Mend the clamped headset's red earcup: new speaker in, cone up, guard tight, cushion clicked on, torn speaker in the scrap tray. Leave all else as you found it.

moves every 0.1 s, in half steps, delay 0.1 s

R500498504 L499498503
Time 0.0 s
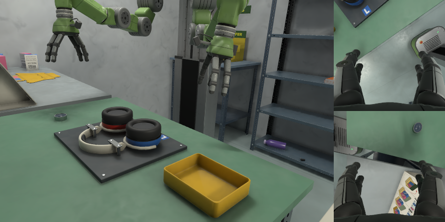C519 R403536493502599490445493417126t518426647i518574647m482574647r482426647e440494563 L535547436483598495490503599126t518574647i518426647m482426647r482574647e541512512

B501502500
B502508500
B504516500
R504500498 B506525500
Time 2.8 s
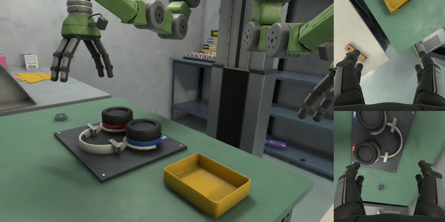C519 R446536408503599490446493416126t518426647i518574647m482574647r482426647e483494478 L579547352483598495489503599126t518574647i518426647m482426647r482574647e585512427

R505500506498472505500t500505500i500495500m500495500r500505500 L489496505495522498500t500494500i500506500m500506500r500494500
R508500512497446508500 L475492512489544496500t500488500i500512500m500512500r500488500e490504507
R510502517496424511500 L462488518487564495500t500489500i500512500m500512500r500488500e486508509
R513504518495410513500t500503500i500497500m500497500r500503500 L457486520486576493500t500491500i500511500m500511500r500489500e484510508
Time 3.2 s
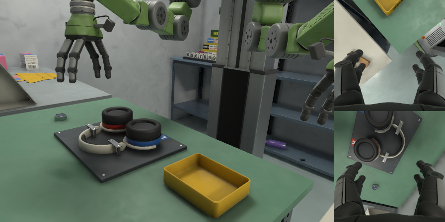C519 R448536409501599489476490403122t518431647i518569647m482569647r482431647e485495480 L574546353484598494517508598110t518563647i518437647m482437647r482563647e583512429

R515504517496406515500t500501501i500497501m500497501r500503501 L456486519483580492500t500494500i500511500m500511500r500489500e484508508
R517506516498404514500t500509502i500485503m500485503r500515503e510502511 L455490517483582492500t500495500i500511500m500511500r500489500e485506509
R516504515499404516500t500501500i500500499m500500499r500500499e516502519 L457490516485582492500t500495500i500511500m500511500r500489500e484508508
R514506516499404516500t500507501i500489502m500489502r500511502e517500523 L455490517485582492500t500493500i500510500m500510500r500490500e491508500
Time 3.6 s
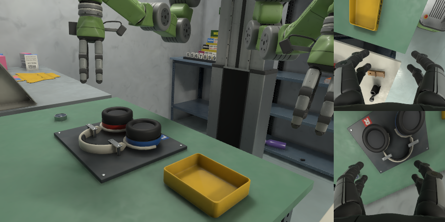C519 R451538412499599486543488410107t518437648i518560649m482560649r482440649e489496485 L565544356486599492568516572090t518556647i518450647m482450647r482550647e580514431

R515506517499404516500t500497498i500506498m500506498r500494498e517504523 L455490517485582492500t500492500i500504500m500504500r500496500e490508502
R515506517500406518500e513514518 L456490519485582492500t500491500i500504500m500504500r500496500
R515506517500406518500e516514519 L454490520485580492500t500498500i500501500m500501500r500499500e493498508
R515506517500406520500e517508521 L456490519485580492500t500498500i500511499m500511499r500489499e486506507
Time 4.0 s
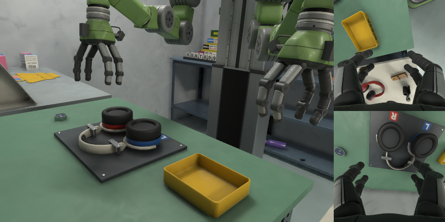C519 R453539414496599484590496457114t518434646i518564647m482564647r482436647e492498490 L556542359487599490596515521075t518547647i518455647m482455647r482545647e577514434

R515508517500406520500e514512520 L455494517485582492500t500501500i500502500m500502500r500498500e488506508
R516508515502406519500e514514520 L455494517485582492500t500496500e488506508
R514508516503404521500e513516518 L455494517484582490500
R514510516503406521500e512526516 L456496519484580490500i500498500m500498500r500502500e488508508
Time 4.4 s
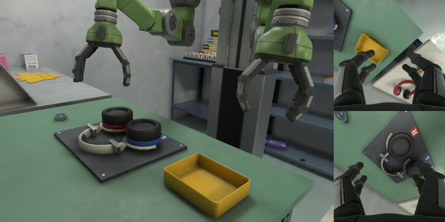C519 R456541417494598481597510522115t518434646i518565647m482565647r482435647e495501494 L547541362487598487593508464071t518545647i518458647m482458647r482542647e575516436

R515510517503406521500 L456496519484580490500e488506508
R515510517504406522500 L455498517484580490500
R515508517504406522500 L455498517483580488500
R517514516505406524500 L456502519483582488500
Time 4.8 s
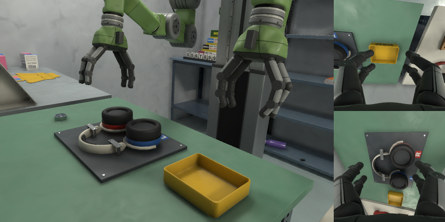C519 R459543420492597479567521571115t518434646i518565647m482565647r482435647e498503498 L539541364486598484564497424070t518544647i518457647m482457647r482543647e573516437

R516512515505406524500 L456500519483582488500
R514512516505408524500e508500512 L458500518483580488500e487518500
R514514516505408524500 L455502517483580488500
R515514517506408526500 L455504517483580488500
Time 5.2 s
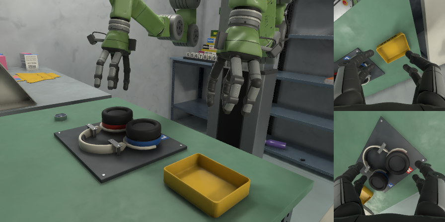C519 R462545422490597477505524597115t518434646i518565647m482565647r482435647e501504503 L529541368485597481511483402070t518544647i518457647m482457647r482543647e571517439

R515516517507408528500 L455506517482580486500e489508505
R515514517508408527500 L458502518482580486500e488508503
R517516516508410527500e508508512 L459502517482576486500e489504505
R513514514507414525500e508506512 L461504516483570488500e493498508
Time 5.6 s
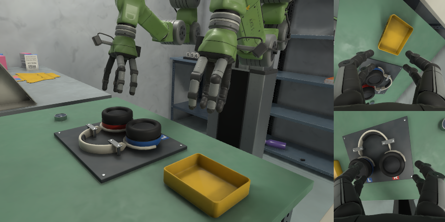C519 R465549425488596474435512575115t518434646i518565647m482565647r482435647e505509509 L519543371483596478450473418070t518544647i518457647m482457647r482543647e568519440

R513512514507428523500 L467504514487558491500
R510508511504444518500 L476502509489546492500
R506504508502468510500 L487500506494526496500
hold
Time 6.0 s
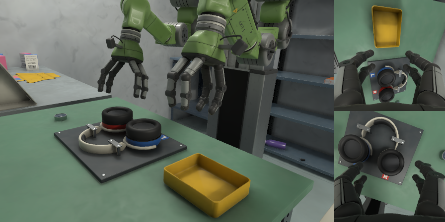C519 R467551427487595472410500544115t518434646i518565647m482565647r482435647e507511512 L514544372482596477425471440070t518544647i518457647m482457647r482543647e567519441

hold
hold
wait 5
R502498504 L500498504
hold
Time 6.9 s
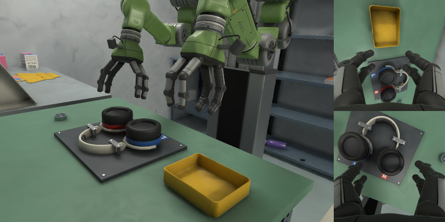C519 R467551427487595472410500543115t518434646i518565647m482565647r482435647e507511513 L514544372481595477424471441070t518544647i518457647m482457647r482543647e567519441

hold
L502498504
hold
R499504503t500506500i500498500m500498500r500502500
R495526498t500508500i500496500m500496500r500504500
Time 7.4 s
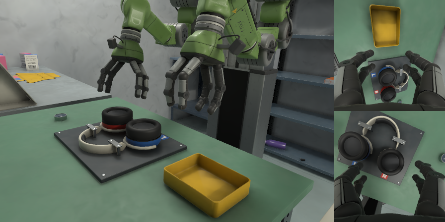C519 R467551427487595472410500543114t518435646i518565647m482565647r482435647e507511513 L513543373481595477424471441070t518544647i518457647m482457647r482543647e567519441

R491550491i500496500m500496500r500504500 L501498502
R490564487500502500500i500496500m500496500r500504500
R490562487i500496500m500496500r500504500
R491548491i500496500m500496500r500504500
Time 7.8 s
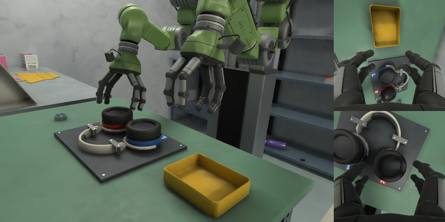C519 R464563425487595472410500543102t518442646i518560647m482560647r482440647e506516511 L513543373481595477424471441070t518544647i518457647m482457647r482543647e567519441

R495534494t500501500i500496500m500496500r500504500
R498516496t500502500i500496500m500496500r500504500
Rt500503500i500495500m500495500r500505500e500538496
Rt500503500i500495500m500495500r500505500
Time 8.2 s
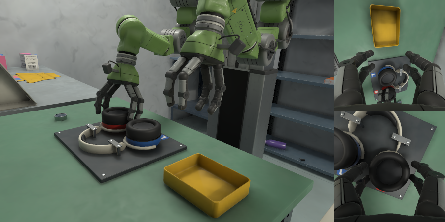C519 R464568424486595472410500543095t518444646i518555647m482555647r482445647e506518510 L514543373481595477424471441070t518544647i518457647m482457647r482543647e567519441

Rt500503500i500495500m500495500r500505500e497530499
Rt500503500i500495500m500495500r500505500e497526499
Rt500503500i500495500m500495500r500505500
Rt500503500i500495500m500495500r500505500
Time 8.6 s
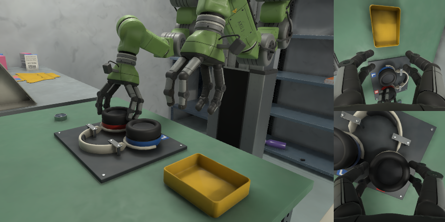C519 R464568424486595472410500543087t518447646i518550647m482550647r482450647e505521510 L513543373481595477424471441070t518544647i518457647m482457647r482543647e567519441

Rt500504500i500501500m500500499r500500499
Rt500504500i500501500m500501500r500499500
Rt500504500r500500501
Ri500493500m500492500r500508500
Rt500513500i500478499m500477499r500522499
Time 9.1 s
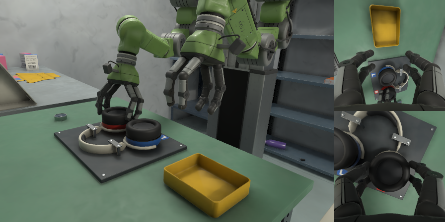C519 R464568423486595472410500543083t518451646i518550647m482550646r482450647e505521510 L514543373481595477424471441070t518544647i518457647m482457647r482543647e567519441

Rt500522498i500465495m500465495r500534495
Rt500525497i500463493m500463493r500537493
R502492504
R502482504i500464494m500464494 L498498505499504498500
R501458502 L485498520499518494500
R500432504 L469498537500536491500e485498501
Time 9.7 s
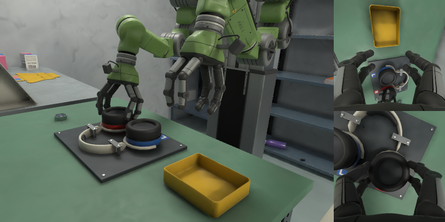C519 R464567423487595472410500543079t519453646i518547647m482547646r482452646e505520510 L513544373482596477423472443070t518544647i518457647m482457647r482543647e567518442

R487426524500506500500e498484496 L454498553499554487500e480494500
R469432543500512500500e491492504 L444500560499564485500e474492501
R448460564500520500500e491502519 L439502562499568485500e471490500
R432490581500526500500e492514530 L437506563499570485500
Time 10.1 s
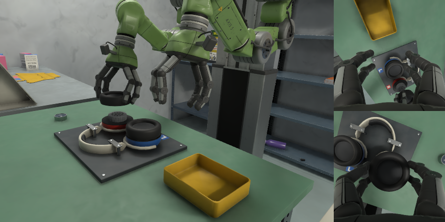C519 R460552429485595472412500548079t519453646i518547647m482547646r482452646e504518511 L503544383483597484405480477070t518544647i518457647m482457647r482543647e562517442

R426510592502528499500e494524534 L436508566499570485500
R427512594502528499500 L438508565500570487500
R429512593501528502500 L439512564501570488500
R428512591501528502500 L441516563501570488500
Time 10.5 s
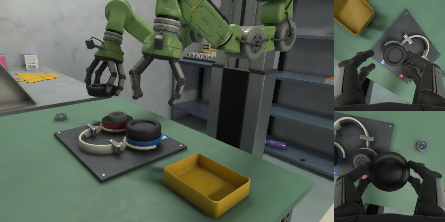C519 R446553444481595475422501562079t519453646i518547647m482547646r482452646e503521517 L492546395487599490402489519070t518544647i518457647m482457647r482543647e557513443

R428512591501530502500 L441520563499568489500
R429516589503528501500 L440520561502568490500
R439538577502524499500 L440522561502568490500
R451560561500520500500 L443524558503566492500
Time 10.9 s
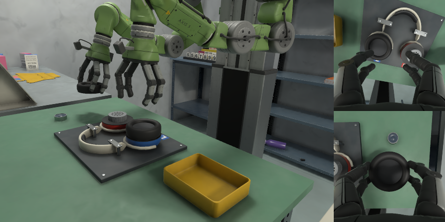C519 R431556463476595479436500576079t519453646i518547647m482547646r482452646e502523522 L479550407493600496423497563070t518544647i518457647m482457647r482543647e549510444

R473578537501512502500 L447526556501562493500
R492580515 L453524551502556495500
R502566504 L462518542502546495500
R504546500 L472514531503536496500
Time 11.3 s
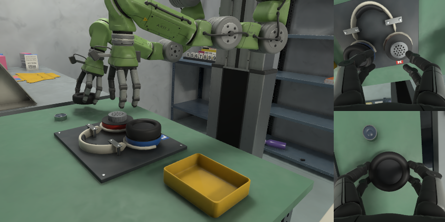C519 R424573471474595482443500582079t519453646i518547647m482547646r482452646e503530525 L467556420499600499461500592070t518544647i518457647m482457647r482543647e539507446

R504522498 L485506516502520499500
R504508498 L496502506
hold
hold
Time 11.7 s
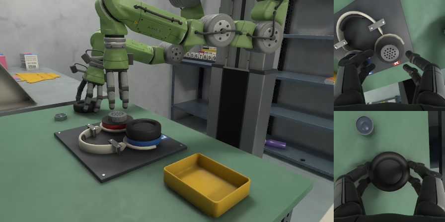C519 R424577471474595482443500582079t519453646i518547647m482547646r482452646e504531526 L464557423500600500473500596070t518544647i518457647m482457647r482543647e536506446

hold
hold
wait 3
L504498498
hold
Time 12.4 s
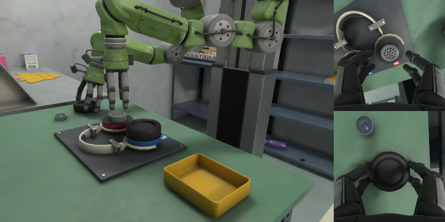C519 R424577471474595482443500582079t519453646i518547647m482547646r482452646e503531526 L464557423500600500473500596070t518544647i518457647m482457647r482543647e537506446

L504500498
hold
hold
R503502501500498500500t500518499i501473497m501473497r501528497 L501504502500510500500t500498500i500503500m500503500r500497500
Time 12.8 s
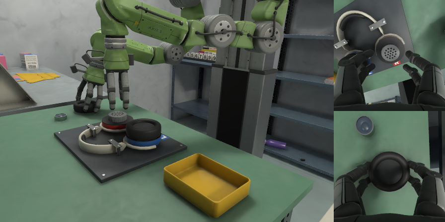C519 R424577471474595482443500582079t519453646i518547647m482547646r482452646e503531526 L464557423500600500473500596070t518544647i518457647m482457647r482543647e537506446

R503502501500496500500t500506500i500491500m500491500r500510500 L501508502500518500500t500496500i500505500m500505500r500495500
Rt500499500i500501500m500501500r500499500 L501512502500524500500t500495500
R503500501t500499500i500501500m500501500r500499500 L501514502500526500500t500495500i500505500m500505500r500495500
R503498501t500498500i500501500m500501500r500498500 L499518503500528500500t500495500i500505500m500505500r500495500
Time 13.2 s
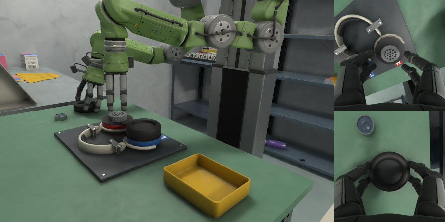C519 R424577471474595481441500581082t519451646i518549647m482549646r482451646e503531526 L464559423500600501485500599062t518540647i518461647m482461647r482539647e537507446

R503492501t500498500i500502500m500502500r500498500 L499520503498526501500t500495500i500505500m500505500r500495500
R506478504t500494500i500505500m500505500r500495500 L501524502499522503500t500495500i500505500m500505500r500495500
R512462506t500490500i500510500m500510500r500490500 L503528501501518502500t500494500i500505500m500505500r500495500
R519446511500502500500t500492500i500508500m500508500r500492500 L503528501t500494500i500505500m500505500r500495500
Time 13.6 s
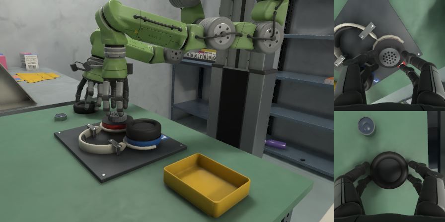C519 R425573472474595481441500581094t519445647i518554647m482554647r482445646e504530526 L463565423500600500504500600049t518533647i518468647m482468647r482532647e537509446

R521436512t499496500r500496500e504490505 L503524501t500494500i500505500m500505500r500495500e497504499
R520436510500504500500 L503516501t500494500i500505500m500505500r500495500
R518448509 Lt500497500i500506500m500506500r500494500
R510470506 Lt500495499i500505499m500505499r500495499
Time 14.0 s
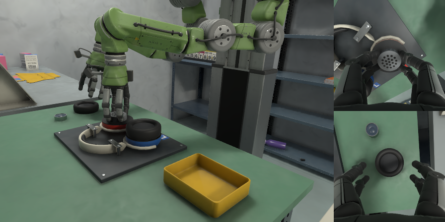C519 R428562474474595481443500582102t518441647i518559647m482559646r482441646e505528527 L463568423500600500505500600040t518528647i518472647m482472647r482528647e537509446

Re500482500 L502500499500494500500t500488496i500517495m500517495r500484495e499504498
L502500499500454500500t500480493i500527490m500527490r500473490e497510499
R502498499 L502500499500410500500t500478491i500530488m500530488r500470488
L502498499500386500500
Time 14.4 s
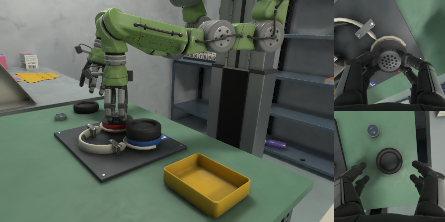C519 R429560475474595482443500582102t518441647i518559647m482559646r482441646e506526527 L463568423500600501476499597036t519526646i518474646m482474646r482526646e537511446

L502498499500380500500
L502498499500382500500t499480493
L502498499500380500500
L502498499500380500500
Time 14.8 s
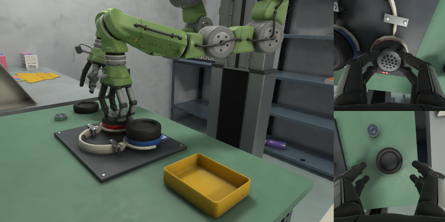C519 R429560475474595482443500582102t518441647i518559647m482559646r482441646e506526527 L463568423500600500411500547035t519525646i518474646m482474646r482526646e537515446

L502498499500380500500
L502498499500382500500
L503498501500382500500
L503498501500382500500
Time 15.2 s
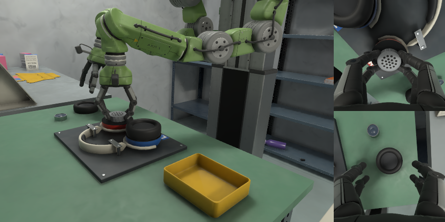C519 R429560475474595482443500582102t518441647i518559647m482559646r482441646e506526527 L463568423500600500406500465036t519525646i518474646m482474646r482526646e536519446

L502498499500382500500
L502498499502382499500
L503498501500380500500
L503498501500380500500
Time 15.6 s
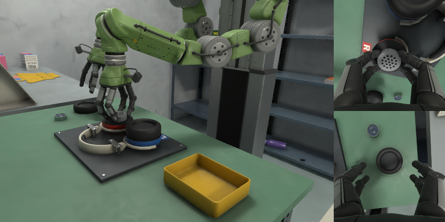C519 R429560475474595482443500582102t518441647i518559647m482559646r482441646e506526527 L463568423500600500463500407036t519525646i518474646m482474646r482526646e535522446

L502498499500380500500
L502498499500382500500
L502496499500382500500
L502496499500382500500
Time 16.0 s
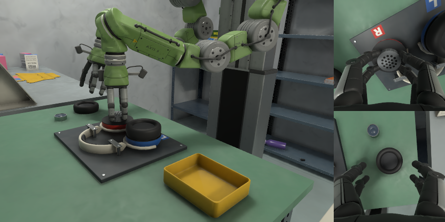C519 R429560475474595482443500582102t518441647i518559647m482559646r482441646e506526527 L463568423500600500544500410036t519525646i518474646m482474646r482526646e534526446

L502498499501380502500
L502498499501382502500
L502496499500382500500
L502496499500380500500
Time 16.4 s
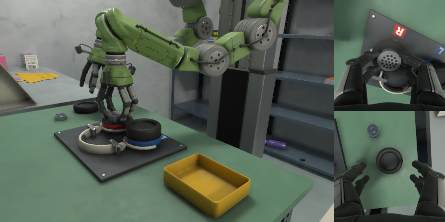C519 R429560475474595482443500582102t518441647i518559647m482559646r482441646e506526527 L463568423500600500596500473036t519525646i518474646m482474646r482526646e534528445

L502496499500380500500
L502496499500382500500
L502496499500390500500
L502496499500428500500
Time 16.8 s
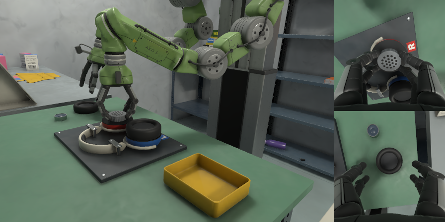C519 R429560475474595482443500582102t518441647i518559647m482559646r482441646e506526527 L463568423500600500585500552036t519525646i518474646m482474646r482526646e533531445

hold
hold
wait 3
R504498498
hold
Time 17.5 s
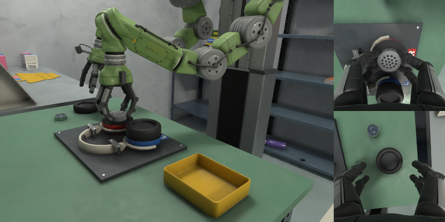C519 R429560475474595482443500582102t518441647i518559647m482559646r482441646e506526527 L463568423500600501578499563036t519525646i518474646m482474646r482526646e533531445

hold
hold
L503498501500500500500
hold
hold
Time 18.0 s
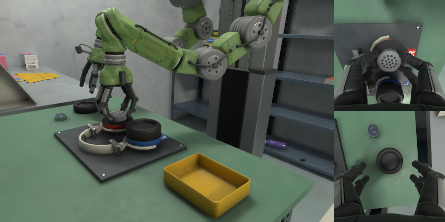C519 R429560474474595482443500582102t518441647i518559647m482559646r482441646e506525527 L463568423500600500578499563036t519525646i518474646m482474646r482526646e533531445

hold
L503498501500500500500
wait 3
L502498499500504500500t499486495i501521493m501521493r501480493
L502498499500506500500t500496499i500506499m500506499r500494499
Lt500501500i500499500m500499500r500501500
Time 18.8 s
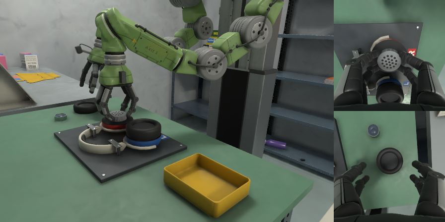C519 R429560474474595482443500582102t518441647i518559647m482559646r482441646e506525527 L463568423500600500579499561037t519526646i518474646m482473646r482527646e533531445

Lt500501500i500499500m500499500r500501500
L503498501t500501500i500498500m500498500r500501500
L503498501499508503500t500502500i500498500m500498500r500501500
L503498501499548503500t500506500i500494500m500494500r500505500
L503498501500590500500t499508500i500493500m500492500r500508500
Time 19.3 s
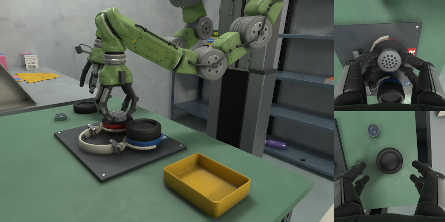C519 R429560474474595482443500582102t518441647i518559647m482559646r482441646e506526527 L463568423499600500582500557043t519529647i518471647m482471646r482530646e533531445

L503498501500612500500m500495500r500506500
L503498501500616500500t500502500i500497500r500503500
L502498499500618500500
L502498499500618500500
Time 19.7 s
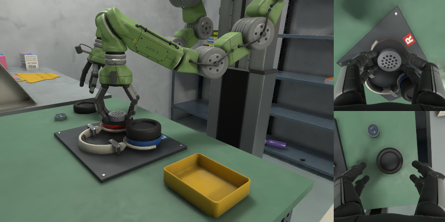C519 R429560474474595482443500582102t518441647i518559647m482559646r482441646e506525527 L463568423500600500599500483055t518536647i518465646m482465646r482536646e533529445

L503498501500620500500
L503498501498618501500
L503498501500618500500
L502498499500618500500
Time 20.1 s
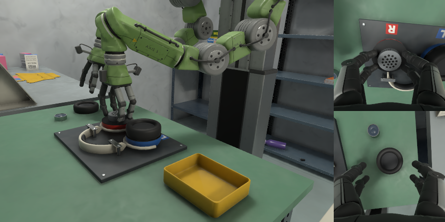C519 R429560474474595482443500582102t518441647i518559647m482559646r482441646e506525527 L463568423500600500554500416055t519535647i518465646m482465646r482536646e534526446

L502498499500618500500
L503498501501618502500
L503500501501618502500
L503500501498618501500
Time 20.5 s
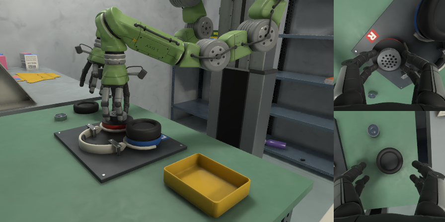C519 R429560474474595482443500582102t518441647i518559647m482559646r482441646e506526527 L463568423500600501473501404055t519535647i518465646m482465646r482536646e535523446

L503498501498618501500
L503498501500618500500
L502498499500618500500
L503498501500618500500
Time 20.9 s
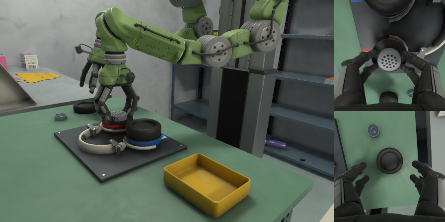C519 R429560474474595482443500582102t518441647i518559647m482559646r482441646e506525527 L463568423500600500411500454055t519535647i518465646m482465646r482536646e535520446

L503498501501618502500
L503498501501612502500
L503498501498572501500
hold
